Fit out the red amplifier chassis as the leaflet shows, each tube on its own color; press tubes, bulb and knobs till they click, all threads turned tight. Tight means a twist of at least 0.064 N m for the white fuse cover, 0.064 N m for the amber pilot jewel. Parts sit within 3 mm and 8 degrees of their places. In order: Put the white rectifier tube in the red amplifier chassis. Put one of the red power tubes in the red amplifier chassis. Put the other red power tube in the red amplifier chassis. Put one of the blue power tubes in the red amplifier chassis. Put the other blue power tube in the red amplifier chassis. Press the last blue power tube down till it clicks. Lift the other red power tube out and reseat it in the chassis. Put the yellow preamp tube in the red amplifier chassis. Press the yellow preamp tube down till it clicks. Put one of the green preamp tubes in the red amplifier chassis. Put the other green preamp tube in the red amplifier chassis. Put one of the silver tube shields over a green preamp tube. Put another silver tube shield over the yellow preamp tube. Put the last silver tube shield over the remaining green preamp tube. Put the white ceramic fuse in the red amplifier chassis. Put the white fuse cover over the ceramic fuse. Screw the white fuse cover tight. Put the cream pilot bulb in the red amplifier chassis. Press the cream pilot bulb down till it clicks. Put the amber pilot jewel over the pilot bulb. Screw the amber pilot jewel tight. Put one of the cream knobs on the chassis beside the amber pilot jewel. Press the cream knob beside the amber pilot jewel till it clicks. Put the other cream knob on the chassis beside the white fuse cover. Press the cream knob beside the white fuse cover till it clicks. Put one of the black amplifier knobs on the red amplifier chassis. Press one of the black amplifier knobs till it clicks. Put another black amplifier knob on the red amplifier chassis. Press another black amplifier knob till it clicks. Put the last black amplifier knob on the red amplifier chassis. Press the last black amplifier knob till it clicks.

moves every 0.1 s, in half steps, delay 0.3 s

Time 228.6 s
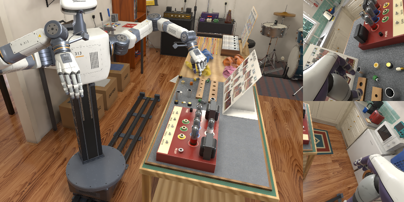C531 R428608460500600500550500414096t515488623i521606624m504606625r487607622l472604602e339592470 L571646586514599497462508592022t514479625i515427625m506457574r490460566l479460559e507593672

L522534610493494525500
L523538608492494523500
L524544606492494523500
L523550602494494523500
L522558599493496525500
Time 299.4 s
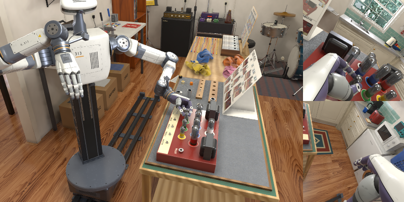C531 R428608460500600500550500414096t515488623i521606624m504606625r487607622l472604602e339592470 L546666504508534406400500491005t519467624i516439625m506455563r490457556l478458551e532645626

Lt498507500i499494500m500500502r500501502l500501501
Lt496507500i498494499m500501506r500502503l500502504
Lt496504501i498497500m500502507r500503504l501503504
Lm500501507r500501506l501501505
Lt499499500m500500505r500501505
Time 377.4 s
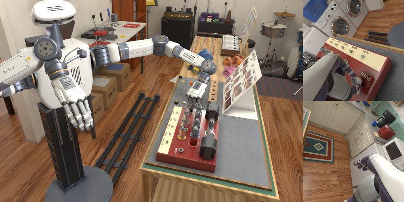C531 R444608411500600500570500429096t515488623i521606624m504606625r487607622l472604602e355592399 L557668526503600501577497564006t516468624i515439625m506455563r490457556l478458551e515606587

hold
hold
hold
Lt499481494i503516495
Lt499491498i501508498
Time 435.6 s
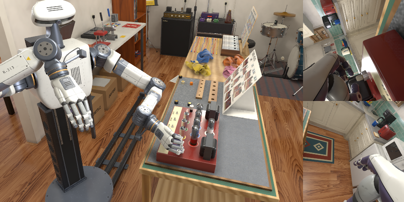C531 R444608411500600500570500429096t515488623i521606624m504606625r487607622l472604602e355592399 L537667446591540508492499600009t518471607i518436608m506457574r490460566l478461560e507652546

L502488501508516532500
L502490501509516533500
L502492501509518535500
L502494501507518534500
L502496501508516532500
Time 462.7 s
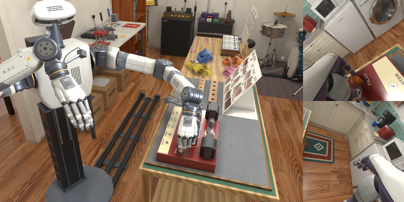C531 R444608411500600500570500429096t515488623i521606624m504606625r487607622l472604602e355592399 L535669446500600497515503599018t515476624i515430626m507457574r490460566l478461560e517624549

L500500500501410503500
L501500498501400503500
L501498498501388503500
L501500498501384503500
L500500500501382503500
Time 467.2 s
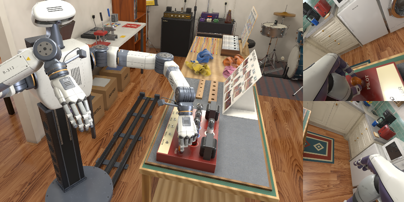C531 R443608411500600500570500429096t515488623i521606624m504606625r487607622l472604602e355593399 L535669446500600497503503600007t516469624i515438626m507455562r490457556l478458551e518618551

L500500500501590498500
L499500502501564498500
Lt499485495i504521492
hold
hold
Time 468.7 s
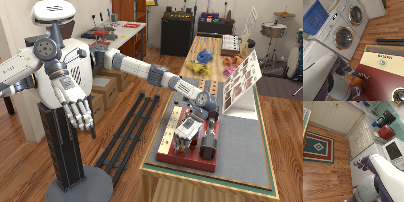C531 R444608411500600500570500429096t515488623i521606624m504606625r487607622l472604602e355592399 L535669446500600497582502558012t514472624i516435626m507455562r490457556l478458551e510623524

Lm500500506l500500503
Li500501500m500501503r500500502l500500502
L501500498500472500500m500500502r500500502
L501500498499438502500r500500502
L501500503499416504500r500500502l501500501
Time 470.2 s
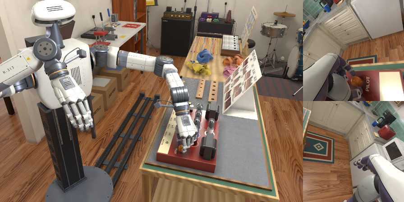C531 R444608411500600500570500429096t515488623i521606624m504606625r487607622l472604602e355592399 L535669447500600497459503591018t515476624i515430626m506457574r490460566l479461559e518622552

L501500498501382503500
L500500500503382503500
L500500500503382503500e462500391
L499500502502380505500
L497500501502380505500
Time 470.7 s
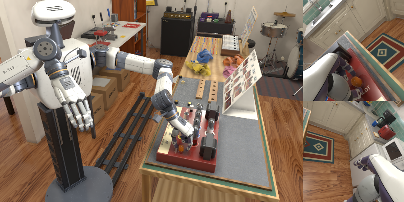C531 R444608411500600500570500429096t515488623i521606624m504606625r487607622l472604602e355592399 L535669446500600496402500521018t515476624i515430626m506457574r490460566l479461559e514624535

L496502501502386505500e439496398
L496504501504394506500e436470401
L497500501503408503500e438454412
L497498501502444501500
hold
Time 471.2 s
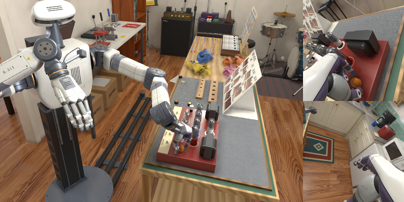C531 R443608411500600500570500429096t515488623i521606624m504606625r487607622l472604602e355592399 L535669446500600495424497435018t515476624i515430626m506457574r490460566l479461559e504624514

hold
L499500502499500502500
hold
Li500502500
Lt500497501i500506500
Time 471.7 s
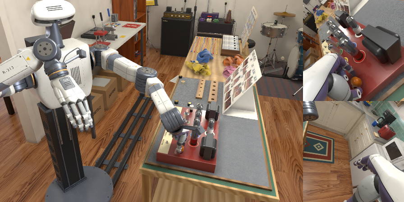C531 R443608411500600500570500429096t515488623i521606624m504606625r487607622l472604602e355592399 L535669447500600497458497409018t515476624i515430626m506457574r490460566l479461559e496618502

hold
Lt500496500i500506500
Lt500495500i500506500
Lt500495500i501506500
Lt500495500
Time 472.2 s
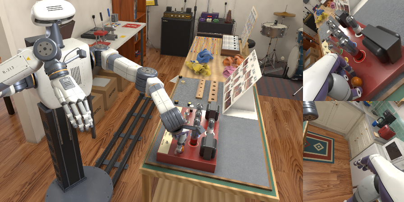C531 R443608411500600500570500429096t515488623i521606624m504606625r487607622l472604602e355592399 L535669447500600496458497409013t515474625i515435626m506457574r490460566l479461559e496618502

Lt500495499i501507498
Lt501489496i502513495m500500497r500500497l500500498
Lt502482493i503519492
Lm500500497r500500497l500500497
L503500499501524498500t502481494i503519493m500500497r500500497
L503500499501560498500m500500497r500500497l501499498
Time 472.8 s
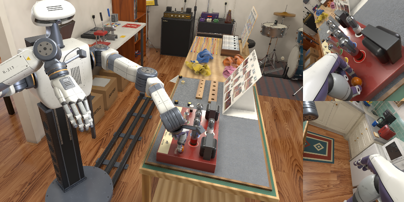C531 R443608411500600500570500429096t515488623i521606624m504606625r487607622l472604602e355592399 L535669447499600496458497409007t515470625i516439626m506457573r490460565l479461559e496618503

L503500499499590497500i502519493m500500497r500500497l501499498e564494582
L503500499499606497500
L503500499499614497500m500500497r500499497l500500498
L500500500499616496500e553484602
L500500500499616497500m500500497r500499498l500500498
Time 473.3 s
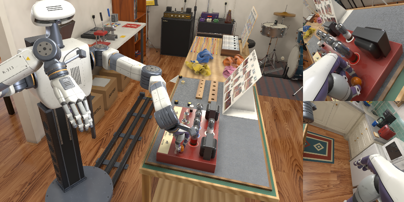C531 R443608411500600500570500429096t515488623i521606624m504606625r487607622l472604602e355592399 L535669446500600497430498429006t514469624i517440626m506456568r490460560l479460555e503618511

L500500500499616497500
L500500500499616497500e527500597
L498500499499616497500m500499499r499499499l500499499
L498500499499610497500e513492570
L500500500496598499500
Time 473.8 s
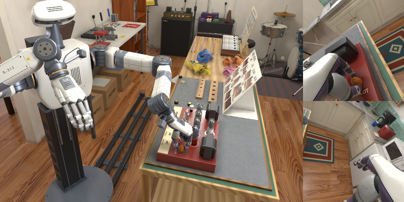C531 R444608411500600500570500429096t515488623i521606624m504606625r487607622l472604602e355593399 L535669446499600498402500521006t516469624i515440626m507456564r490459557l479460552e516616536

L500500500496588499500e504494536
L500500500498582499500
L500500500499580497500
L500500500498580499500
L500500500500582500500
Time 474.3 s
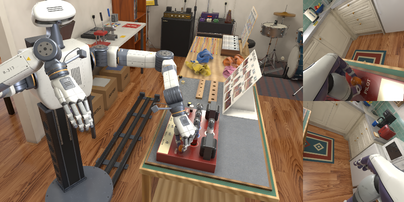C531 R444608411500600500570500429096t515488623i521606624m504606625r487607622l472604602e355593399 L535669446500600497456502590006t516469624i515439626m507455563r490458556l478459551e519615552

L500500500501588498500e485556446
L500500500499594497500e478554424
L499502502499596497500
L499502502499594497500t501483495r500499499
L499500502499578497500
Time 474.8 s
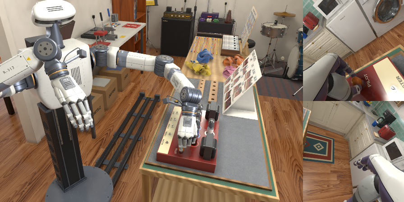C531 R444608411500600500570500429096t515488623i521606624m504606625r487607622l472604602e355592399 L535669446500600498526502597007t516469624i515439626m507455563r490458556l478459551e517622547

L499500502501546498500
hold
hold
hold
Lt501485496i503517494
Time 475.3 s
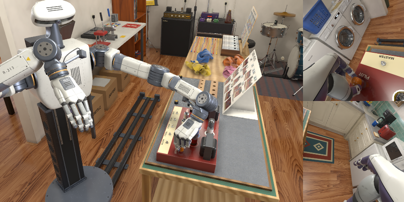C531 R443608411500600500570500429096t515488623i521606624m504606625r487607622l472604602e355592399 L534669446499600497582503558007t516469624i515440626m507455563r490457556l478459551e510623524

Lt500494499i501507498
Lt500501500i500499500
Lt500503500i499497500
Lt501504500i500496500
Lt500508500i500492499m500500502r500501504l500501502
Lt500504500m500501507l500502505
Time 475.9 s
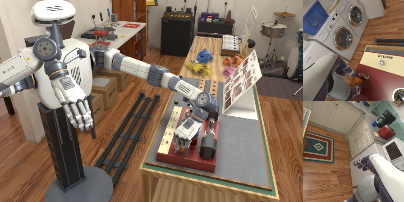C531 R443608411500600500570500429096t515488623i521606624m504606625r487607622l472604602e355592399 L534669446500600497582502558009t515470624i515437626m507455563r490457556l478459551e510623524

Li500496500m500500505r500502507
Lm500500506
Li500501500m500500505r500501505l501500502
L500500500500498500500m500500502r500500502
L501500498500472500500m500500502r500500502l501500502
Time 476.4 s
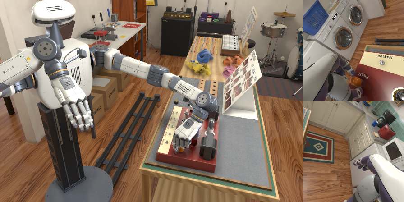C531 R443608411500600500570500429096t515488623i521606624m504606625r487607622l472604602e355592399 L534669446500600497582502558019t515476624i515429625m507456569r490459562l478461556e510623524

L501500498499438502500l500500502
L501500503499416502500e536516608
L501500504499408504500m499500501
L499500502499404504500
L496500499499406504500m500500501
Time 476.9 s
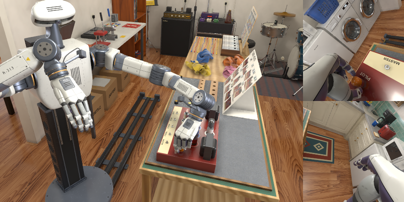C531 R443608411500600500570500429096t515488623i521606624m504606625r487607622l472604602e355592399 L535670446500600497563502577018t515476624i515430625m507456573r490460566l478461559e513625531

L497498497499410504500
L499500497499412504500
L500500500499412502500
L502500501499410502500
L501498498499402502500
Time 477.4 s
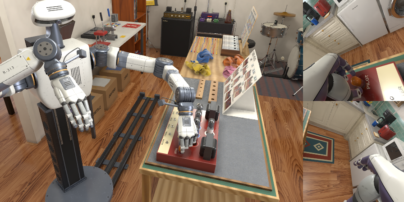C531 R443608411500600500570500429096t515488623i521606624m504606625r487607622l472604602e355592399 L535669446499600497489502599018t515476624i515430625m506456574r490460566l478461559e518624551

L501500498501394504500
L501500498501386504500
L500500500501380503500
L500500500503382503500
L500500500503380503500e462504393
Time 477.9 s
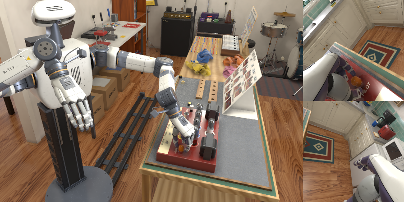C531 R443608411500600500570500429096t515488623i521606624m504606625r487607622l472604602e355592399 L535669446499600496419501558018t515476624i515430625m506456574r490460566l478461559e517623548

L499502502502382505500
L497502501502382505500
L496502501504386506500e437492391
L496504501504394506500e436466399
L496502501503408503500e438452412
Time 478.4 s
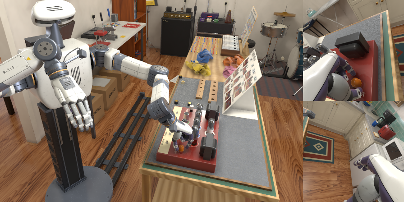C531 R443608411500600500570500429096t515488623i521606624m504606625r487607622l472604602e355592399 L535669446500600495408498461018t515476624i515430625m506456574r490460566l478461559e510624525

L497498503502442501500
hold
L499500502499496502500
hold
Lt500499500i500501500
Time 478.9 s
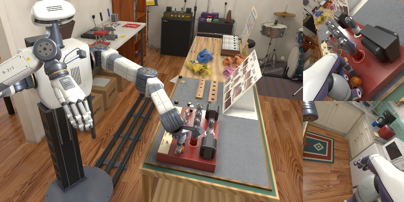C531 R443608411500600500570500429096t515488623i521606624m504606625r487607622l472604602e355592399 L535669446500600497458497409018t515476624i515430625m506456574r490460566l478461559e496618503

Lt500495500i500505500
hold
Lt500495500i500505500
Lt500496500i500505500
Lt500501500i500505500
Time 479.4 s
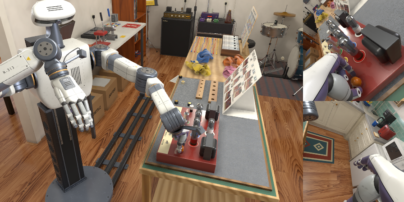C531 R443608411500600500570500429096t515488623i521606624m504606625r487607622l472604602e355592399 L535669446499600497458497409014t515473624i515433625m506456574r490460566l478461559e496618502

Lt500501500i501505500
Lt500494498i501505498
L500500500t501487497i502511496m500500497r500500497l501500498
Lt501485496i502512495
Lm500500497r500500497l501499497
L503498499501524498500m500500497r500500497
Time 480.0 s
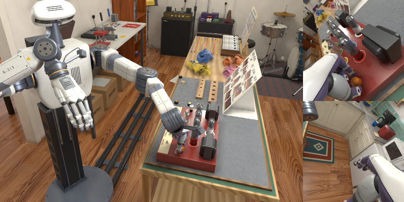C531 R443608411500600500570500429096t515488623i521606624m504606625r487607622l472604602e355592399 L535669447499600497458497409010t515472625i516438626m506456574r490460566l478461559e496618502

L503498499499560497500m500500497r500500497l500500498
L502500501499590497500i502513496m500500497r500500497l500500498e566492583
L502500501499606497500t503486496i502515495m500500497r500500497l500500498
L502498501499614496500t503484495i502517494m500500497l500499498
L500498500499616496500t503482494i502517494m500500497r500499498l500499498
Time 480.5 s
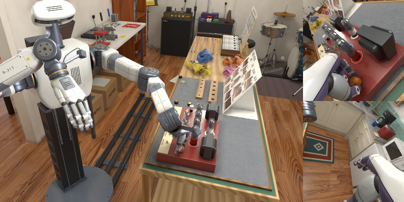C531 R443608411500600500570500429096t515488623i521606624m504606625r487607622l472604602e355592399 L535670446500600497442497418007t514469624i516438625m507456569r490460561l479460555e500619507

L500500500499616496500t503482494m500500497r500499498l500499498e544486603
L500500500499618497500
L500500500499618497500m500499498r500499499
L500500500499614497500e519502590
L500500500499610497500e512496572
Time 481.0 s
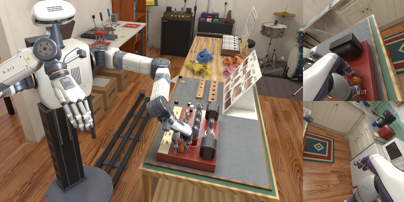C531 R444608411500600500570500429096t515488623i521606624m504606625r487607622l472604602e355593399 L535670446500600497400500501007t515469624i515439625m507456565r490459558l478459552e514616531

L500500500497598497500t502484495r499499499e508492550
L500500500497588497500
L500498500499584497500
L500500500498580499500
L500500500498580499500
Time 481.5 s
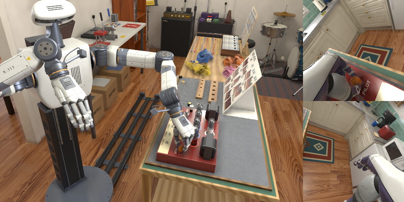C531 R444608411500600500570500429096t515488623i521606624m504606625r487607622l472604602e355592399 L535670446500600498443502582007t515468624i515438625m507455563r490458556l478459551e518615551

L500498500498584499500
L499498497499590497500e485552446
L498500499499594497500e479552421
L497500501499596497500
L500502500499592497500t497484495r500499500
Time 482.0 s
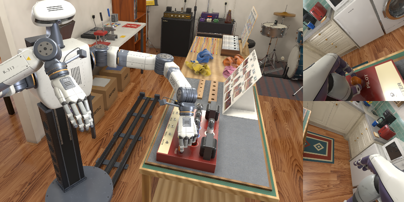C531 R444608411500600500570500429096t515488623i521606624m504606625r487607622l472604602e355592399 L535670446500600497511503599007t517468624i515438625m507455563r490458556l478459551e518620550

L500500500499578497500
L500500500500494500500t494485495i503519493
hold
L501500504500474500500t493482494i503516494
hold
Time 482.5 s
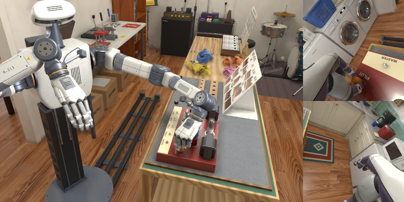C531 R443608411500600500570500429096t515488623i521606624m504606625r487607622l472604602e355592399 L535670446499600496577503564006t521468624i515439625m507455563r490457556l478459551e511624527

hold
L501500498501508498500
L503500499500516500500
L503500499500520500500
L501500498500518500500t495484495i503518493
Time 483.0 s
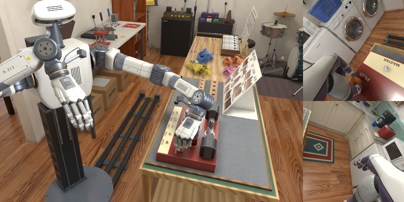C531 R443608411500600500570500429096t515488623i521606624m504606625r487607622l472604602e355592399 L534670446499600497566503575007t518468624i516439625m507455563r490457556l478459551e513626533

L500500500501512498500
hold
hold
Lt495488496i502514495
Lt498496499i501505499
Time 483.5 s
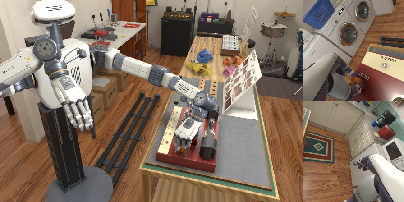C531 R443608411500600500570500429096t515488623i521606624m504606625r487607622l472604602e355592399 L534670446499600497576503565006t519468624i515439625m507455563r490457556l478459551e511625528

Lt500501500i500499500
Lt500503500i500497500
Lt500505500i500496500
Lt498509500i500492500m500501505r500501502l500501501
Lt497507500i500494500m500501506r500502506l501502505
Lt497504500m500500506r500501504l500501504
Lm499500506
Lt499500500m499501505r500500502l500500502
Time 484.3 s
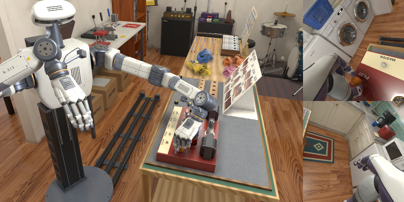C531 R444608411500600500570500429096t515488623i521606624m504606625r487607622l472604602e355592399 L535670446500600497576502565015t518474624i515432625m507455564r490457557l478459551e511625528

Lm500500502
Lm500500502r500500502
Lr500500502l501500502
Lr500500502
L500494500
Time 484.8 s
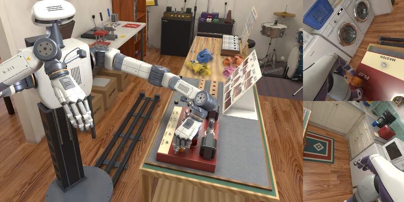C531 R443608411500600500570500429096t515488623i521606624m504606625r487607622l472604602e355592399 L535670446500600497576502565020t515478624i515428625m506456573r490459563l478460557e511625528

L500472500r500501501l500500501
L500446500r500501501
L502420507500498500500e508460513
L506406519500492500500r500500501e515454529
L519410549500484500500
L528428578500478500500
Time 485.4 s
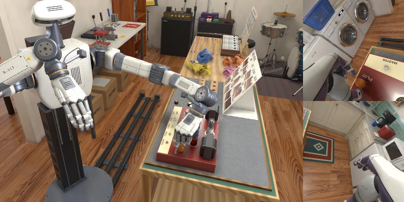C531 R444608411500600500570500429096t515488623i521606624m504606625r487607622l472604602e355592399 L535660447500600497576502565020t515478624i515428625m506457574r490460566l478460559e512620529

L537450600501474503500
L538466607501474503500
L538476607501474503500
L538484607502474501500e503496610
L538490607502476501500e497494603
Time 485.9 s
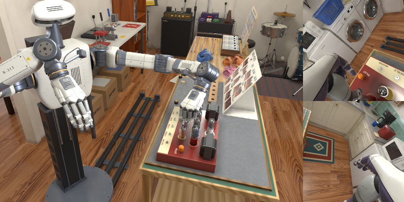C531 R444608411500600500570500429096t515488623i521606624m504606625r487607622l472604602e355592399 L541643466500600497562502578020t515478624i515428625m506457574r490460566l478460559e518616550

L538494609502476501500e493494597
L538500609502476501500
L540506610502476501500
L541510612502476501500
L538516609502478501500
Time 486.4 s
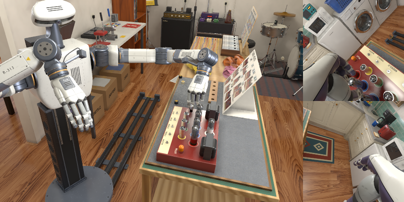C531 R443608411500600500570500429096t515488623i521606624m504606625r487607622l472604602e355592399 L550641490500600498546502589020t515478624i515428625m506457574r490460566l478460559e518615571

L538520607500478500500
L538526607500478500500
L537532604502476501500
L536538602502476501500
L537548600502476501500
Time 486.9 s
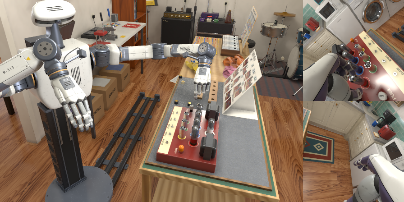C531 R443608411500600500570500429096t515488623i521606624m504606625r487607622l472604602e355592399 L560645518500600499526501596020t515478624i515428625m506457574r490460566l478460559e513616592

L535556598502478501500
L532566588502478501500
L529574580501478498500
L523582566501482498500
L517580548500486500500
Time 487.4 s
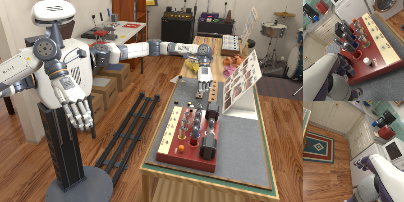C531 R443608411500600500570500429096t515488623i521606624m504606625r487607622l472604602e355592399 L570658545499600500504500600020t515478624i515428625m506457574r490460566l478460559e504615608

L510570531502488501500
L506556519
L504532508501496498500
hold
hold
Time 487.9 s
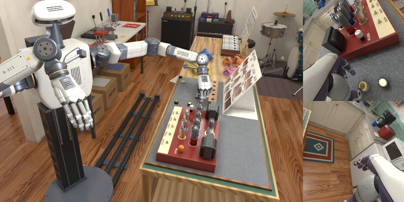C531 R444608411500600500570500429096t515488623i521606624m504606625r487607622l472604602e355592399 L574676557499600501492499600020t515478624i515428625m506457574r490460566l478460559e502616612

hold
hold
L500514500
L498528499
L498534499
L501528498498500499500
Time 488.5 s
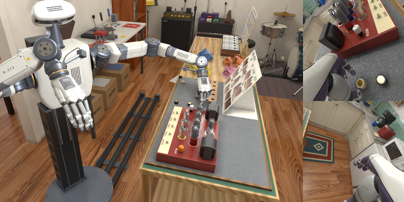C531 R443608411500600500570500429096t515488623i521606624m504606625r487607622l472604602e355592399 L574678557500600501491499600020t515478624i515428625m506457574r490460566l478460559e502616612

hold
L500506500
hold
hold
Lt500495500i500505500
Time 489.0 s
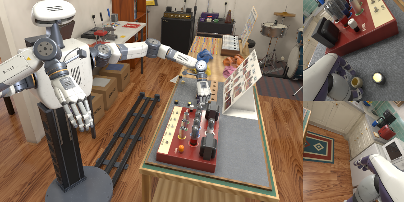C531 R444608411500600500570500429096t515488623i521606624m504606625r487607622l472604602e355592399 L574684557500600500491500600020t515478624i515428625m506457574r490460566l478460559e502618611

hold
Li500505500
Lt500496500i500505500
Li500505500
Lt500499500i500503500
Lt500497499i500505498r500500499
Lt500492498i501508497m500500497r500500497l501500498
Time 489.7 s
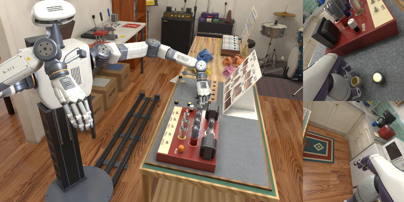C531 R444608411500600500570500429096t515488623i521606624m504606625r487607622l472604602e355592399 L574684557500600500491500600012t515473624i516434626m506457574r490460566l478460559e502618611

Lt501488497i502511497
Lm500500497r500500497l501500497
Li501510497m500500497r500500497
Lm500500497r500500497l500500498
Lm500500497r500500497l500500498
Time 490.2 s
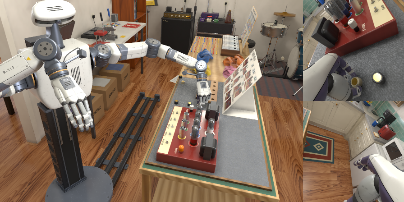C531 R444608411500600500570500429096t515488623i521606624m504606625r487607622l472604602e355592399 L574684557500600500491500600010t515472624i516437625m506456572r490460564l479460558e502618611

hold
Lm500500497r500499497l500499498
hold
Lt501488497m500500497r500499498l500499498
hold
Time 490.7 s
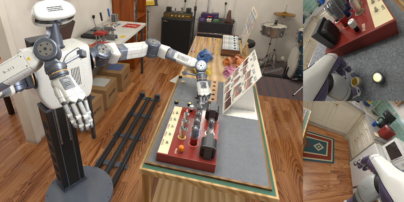C531 R443608411500600500570500429096t515488623i521606624m504606625r487607622l472604602e355592399 L574684557500600500491500600010t515472624i515437625m506456567r490460559l479460554e502618611

hold
Lm500499498r500499499l500499499
L500486500
L499462497500498500500
L493436489500494500500
L483416471500490500500
